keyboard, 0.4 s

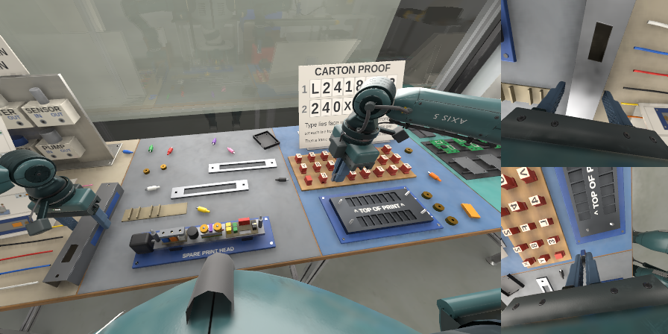R 228 374 344, 1 100 0, 14 0 -99, 7. L -423 473 259, -1 100 -1, -100 -1 -7, 70. Base. Head -8 45. Camera 1305, 0 71 71, 100 0 0

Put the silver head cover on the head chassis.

R> x7 L> f1 s1 x42
